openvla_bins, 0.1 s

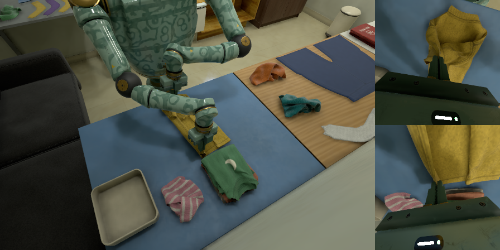R 60 96 783, -1 71 71, 83 -39 40, 3. L -66 -121 859, -7 70 71, 88 -30 38, 2. Base. Camera 746, 2 -56 -83

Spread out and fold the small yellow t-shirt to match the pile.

131 128 131 127 126 130 7 133 129 133 125 123 131 5 128 128 128
